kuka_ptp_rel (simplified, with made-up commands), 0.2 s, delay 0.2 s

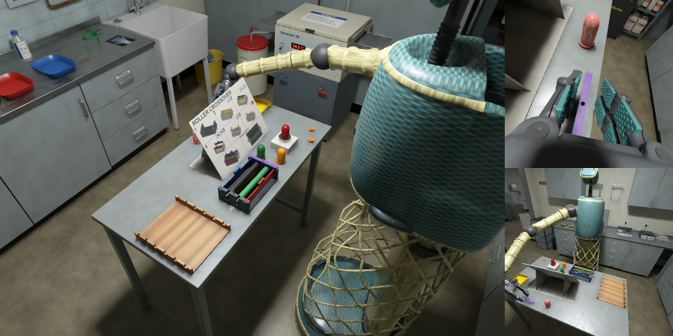R joints 66 41 96 49 137 64 -95, 933 -324 63, 12 76 -64, 99 -15 0, 34. Torso joints 845. Base. Camera 134 951 1105, 30 -65 -70, -91 -42 0

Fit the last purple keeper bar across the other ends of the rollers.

PTP_REL {A1 -0.33, A2 -0.33, A3 0.09, A4 -0.62, A5 0.08, A6 0.04, A7 -0.48}
